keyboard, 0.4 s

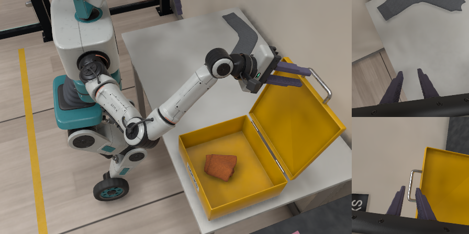R 351 667 626, 93 33 12, -32 94 -12, 30. L 17 984 1389, 21 98 1, 6 0 -100, 42. Base. Camera 1107, 0 81 59, 100 0 0

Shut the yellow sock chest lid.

R> d33 f10 w4
